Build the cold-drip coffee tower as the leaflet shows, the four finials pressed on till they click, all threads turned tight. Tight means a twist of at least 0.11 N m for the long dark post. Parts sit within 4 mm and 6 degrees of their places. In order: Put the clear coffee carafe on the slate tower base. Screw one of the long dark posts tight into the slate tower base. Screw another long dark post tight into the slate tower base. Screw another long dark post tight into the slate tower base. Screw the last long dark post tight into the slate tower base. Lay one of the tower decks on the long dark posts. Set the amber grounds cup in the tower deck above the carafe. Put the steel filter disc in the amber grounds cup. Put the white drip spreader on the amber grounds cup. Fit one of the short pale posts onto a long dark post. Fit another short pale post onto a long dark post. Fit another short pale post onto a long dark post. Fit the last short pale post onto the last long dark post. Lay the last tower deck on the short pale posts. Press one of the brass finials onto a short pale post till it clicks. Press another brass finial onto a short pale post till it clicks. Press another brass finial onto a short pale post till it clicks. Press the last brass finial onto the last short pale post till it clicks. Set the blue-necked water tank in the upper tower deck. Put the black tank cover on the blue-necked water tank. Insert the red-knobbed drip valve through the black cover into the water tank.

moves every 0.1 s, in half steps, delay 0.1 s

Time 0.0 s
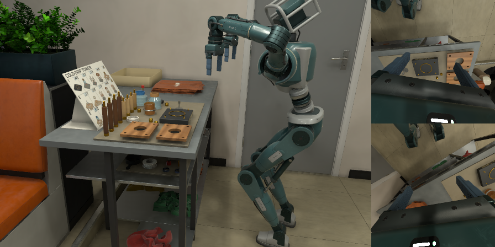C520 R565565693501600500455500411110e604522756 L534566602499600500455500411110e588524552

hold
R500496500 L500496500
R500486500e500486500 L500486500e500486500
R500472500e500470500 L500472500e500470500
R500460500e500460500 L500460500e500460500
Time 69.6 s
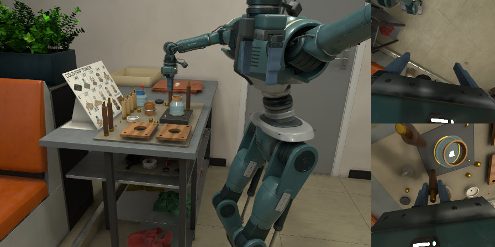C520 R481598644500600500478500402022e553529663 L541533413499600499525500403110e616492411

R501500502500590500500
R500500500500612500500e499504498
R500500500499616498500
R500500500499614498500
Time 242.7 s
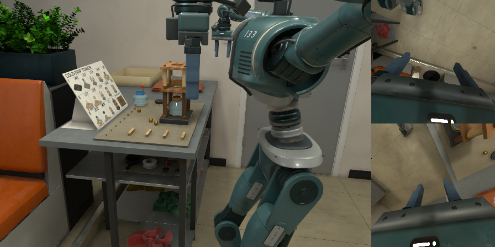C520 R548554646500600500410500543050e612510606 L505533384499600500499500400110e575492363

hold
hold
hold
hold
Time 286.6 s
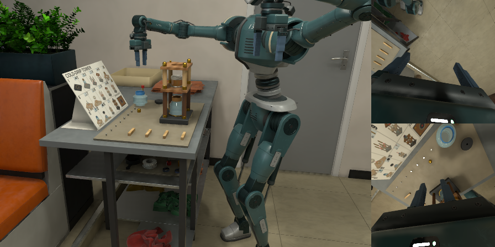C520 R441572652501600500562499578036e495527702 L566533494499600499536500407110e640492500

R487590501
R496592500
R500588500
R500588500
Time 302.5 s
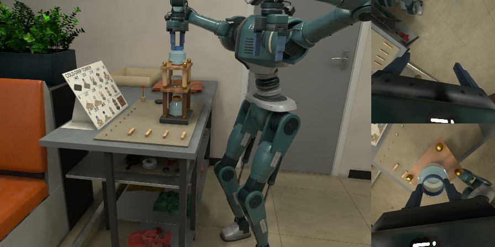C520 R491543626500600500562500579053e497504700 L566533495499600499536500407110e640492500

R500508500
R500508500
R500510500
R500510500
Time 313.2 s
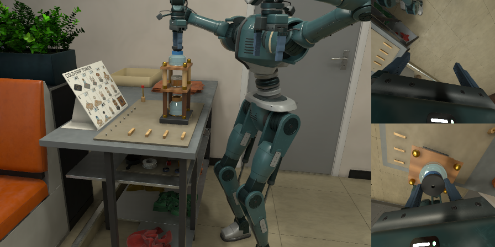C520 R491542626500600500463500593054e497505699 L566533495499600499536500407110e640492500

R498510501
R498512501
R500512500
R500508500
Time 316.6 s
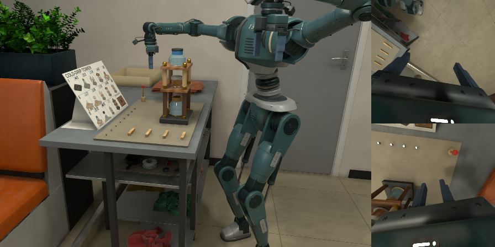C520 R450578686501600500483500598032e514523726 L566533495499600499536500407110e640492500

R444566576501506502500
R450568571500506500500
R462560552
R476546529499504503500
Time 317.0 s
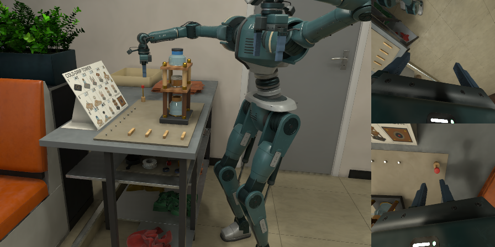C520 R439594702502600500488500599032e510526724 L566533495499600499536500407110e640492500

R488526510
hold
hold
hold
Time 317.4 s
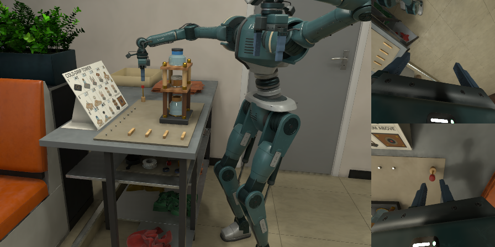C520 R437599704500600500489500599032e509528722 L566533495499600499536500407110e640492500

hold
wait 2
R499528498
R495556496
R496554498
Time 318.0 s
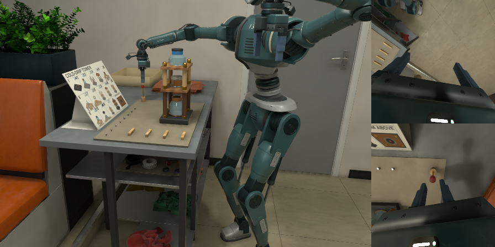C520 R436603704500600500489500599032e508529721 L566533494499600499536500407110e640492500

R499536498
R500518500
hold
hold
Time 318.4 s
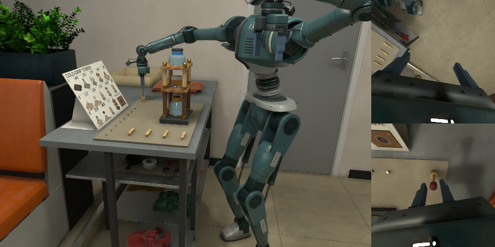C520 R436610704500600500489500599032e506532719 L566533495499600499536500407110e640492500

R500498500502500499468
hold
R500500500500500500500
hold
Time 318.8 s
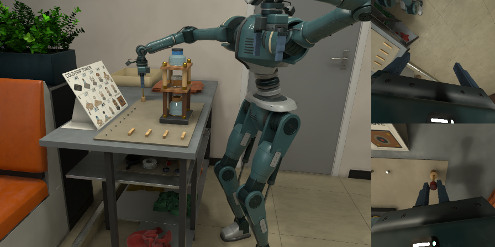C520 R436609704501600500489500599017e506532719 L566533494499600499536500407110e640492500

hold
hold
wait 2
R500486500
R500470500
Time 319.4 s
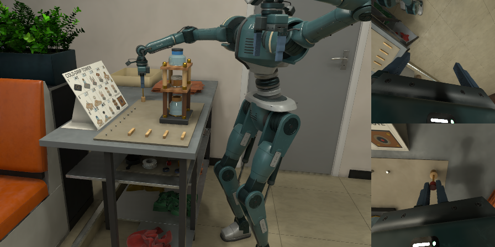C520 R436609704501600500489500599016e506532719 L566533495499600499536500407110e640492500

R500454500
R501442497
R504424495
R509410487
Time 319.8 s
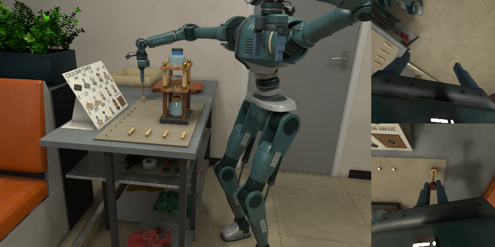C520 R436595703500600500489500599016e509528722 L566533495499600499536500407110e640492500

R521404470e515466512
R535404450
R546412434
R551422423499500498500
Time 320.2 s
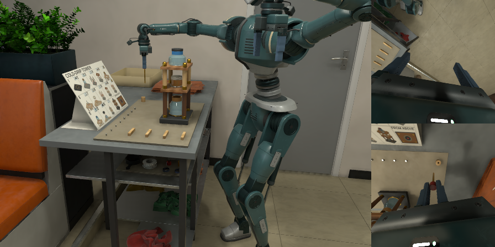C520 R442576695500600501489499599016e511522724 L566533495499600499536500407110e640493500

R555426418
R557426417
R557426417
R557426417
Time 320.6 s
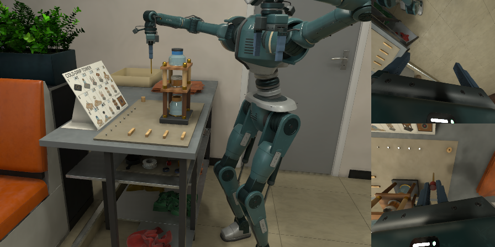C520 R454559678500600501489499599016e513519725 L566533495499600499536500407110e640493500

R555428418
R555428415e479462471
R555428415
R557426417499500498500
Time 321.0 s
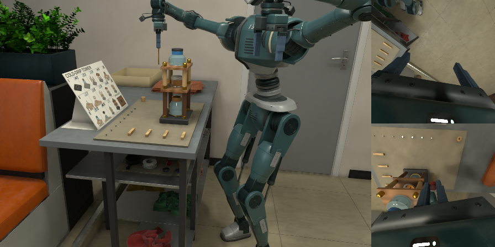C520 R466543660500600501489499599016e509512720 L566533495499600499536500407110e640492500

R555426418e481446455
R555426418e493424452
R557426417e500418448
R556428420e504422443
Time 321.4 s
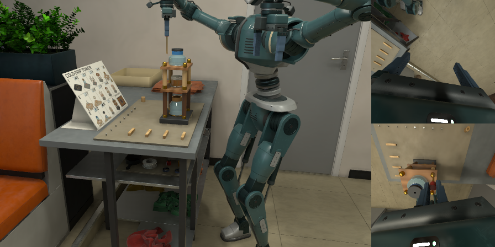C520 R481524640500600501489499599016e505495707 L566533495499600499536500407110e640492500

R549440427e504438446
R542456436e501456450
R530490458
R517516478
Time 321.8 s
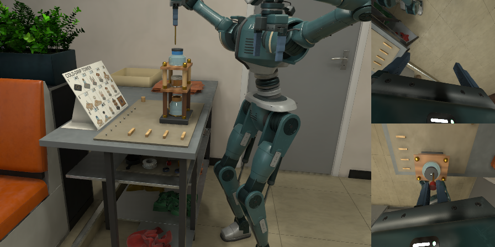C520 R489515627500600501489499599016e506485698 L566533494499600499536500407110e640493500

R506518491
hold
hold
hold
hold
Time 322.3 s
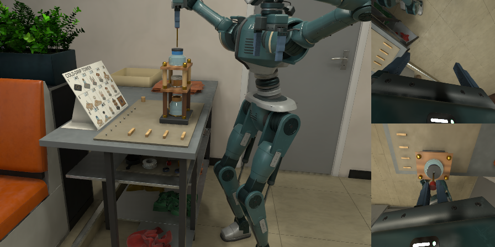C520 R491518625501600500489500599016e505485696 L566533494499600499536500407110e640493500

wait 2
R501500502498500501500
R502504503496500500500
R500506504496500500500
R499508503
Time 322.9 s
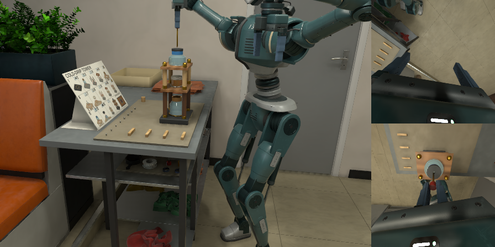C520 R491518626500600499489501599016e505486697 L566533494499600499536500407110e640493500

R500510500
R500510500
R500510500
R500512500
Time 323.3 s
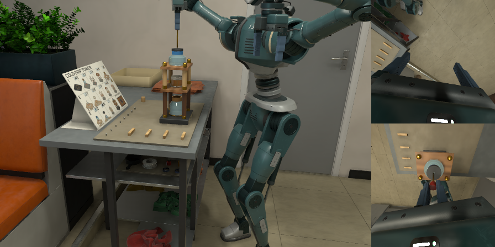C520 R491520626500600498489502599016e505487698 L566533494499600499536500407110e640493500

R500510500
hold
hold
hold
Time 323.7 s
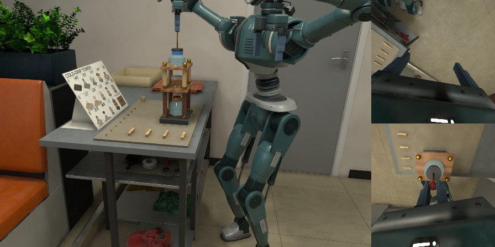C520 R491522626500600498489502599016e505488699 L566533495499600499536500407110e640493500

R500516500
R500534500
R500540500
R500540500
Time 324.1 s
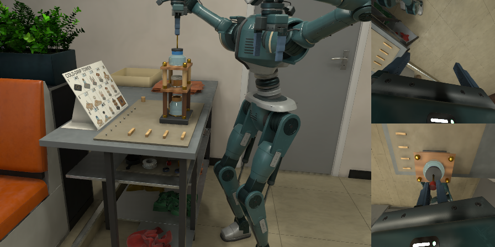C520 R491527626500600498489502599016e504489700 L566533495499600499536500407110e640493500

R500540500
R500538500
R502538499
R500534500
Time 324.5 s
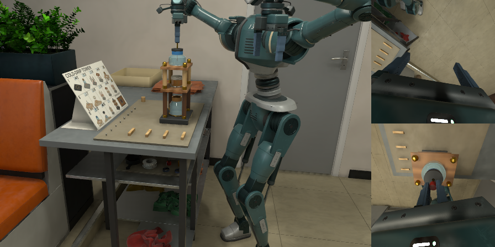C520 R491537626500600498489502599016e502494701 L566533495499600499536500407110e640493500

R500526500
R500518500
R500510500
hold
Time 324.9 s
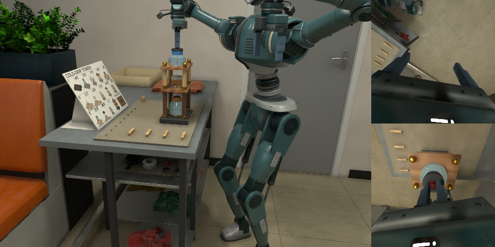C520 R491541626500600498489502599016e502495702 L566533495499600499536500407110e640493500

hold
R500500500500500500514
hold
hold
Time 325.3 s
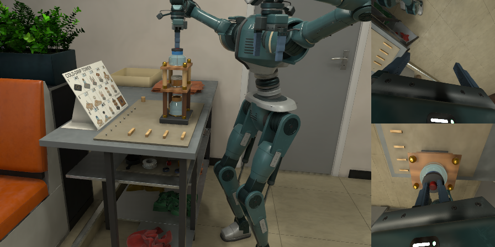C520 R491541626500600498489502599026e502496702 L566533495499600499536500407110e640493500

hold
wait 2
R508476505e509484504
R521456511500500500530
R550458527
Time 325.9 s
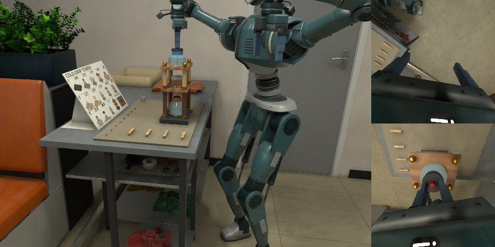C520 R492539626500600498489502599030e502494702 L566533494499600499536500407110e640492500

R577476544
R591490551
R594500552
R579504543
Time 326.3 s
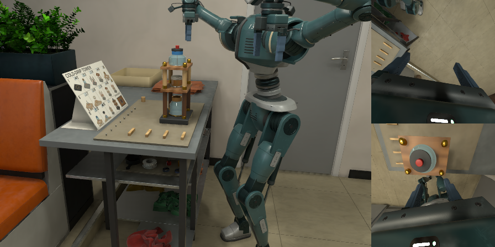C520 R506533635499600498489502599058e508493710 L566533495499600499536500407110e640492500

R557504530e525502529
R530502517
hold
hold
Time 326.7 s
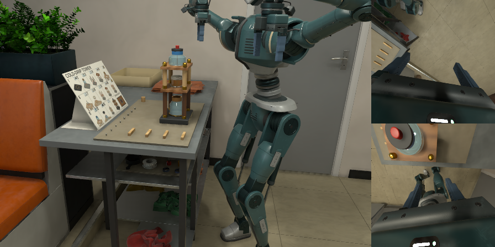C520 R519534642499600498489502599060e514494717 L566533495499600499536500407110e640493500

hold
R502500499
hold
hold
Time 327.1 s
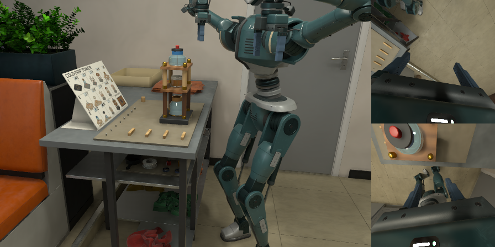C520 R519534642500600498489502599060e514494717 L566533495499600499536500407110e640493500

hold
hold
hold
hold
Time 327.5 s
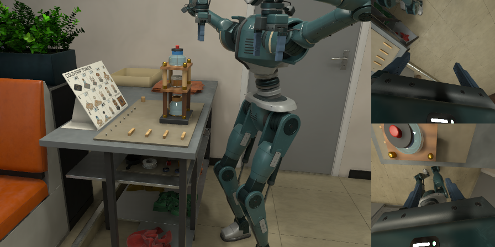C520 R519534642500600498489502599060e514494717 L566533495499600499536500407110e640493500

hold
hold
hold
hold
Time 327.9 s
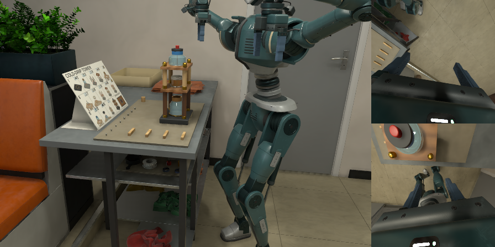C520 R519534642500600498489502599060e514494717 L566533495499600499536500407110e640493500

done
